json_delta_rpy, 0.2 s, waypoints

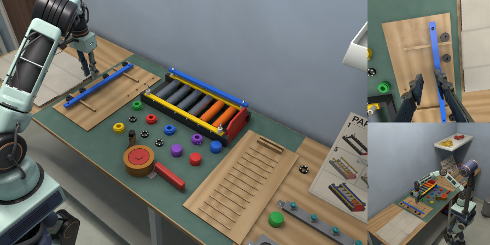R 531 288 137, 2 0 -100, -12 99 -1, 29. Base. Camera -102 -668 924, 57 42 -70, 61 -79 2

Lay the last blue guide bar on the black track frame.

{"arm": {"position": {"x": -16.8, "y": 23.6, "z": -12.0}, "rotation": {"roll": 0.4, "pitch": 1.0, "yaw": -5.5}}, "base": {"forward": 0.0, "left": -0.1, "turn_left": 0.0}}
